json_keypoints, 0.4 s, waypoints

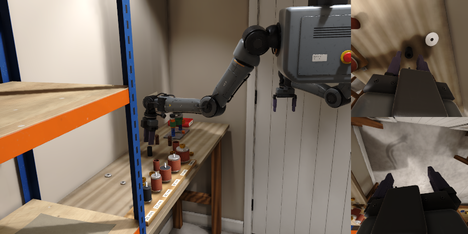R 535 8 180, 0 0 -100, 0 -100 0, 94. L 277 752 82, -8 11 -99, 80 60 0, 44. Base. Camera -1301 432 668, 96 11 -27, 10 -99 -4
{"right": {"points": [534.7, 8.1, 300.5, 534.7, 65.2, 180.5, 534.7, -48.8, 180.5]}, "left": {"points": [286.3, 738.6, 201.4, 302.0, 770.5, 82.4, 251.1, 732.6, 82.5]}, "base": [0.0, 0.0, 0.000]}

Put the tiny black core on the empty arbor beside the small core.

{"left": {"points": [286.3, 737.5, 155.0, 302.1, 769.4, 36.1, 251.1, 731.5, 36.1]}, "base": [0.4, -0.1, 0.000]}
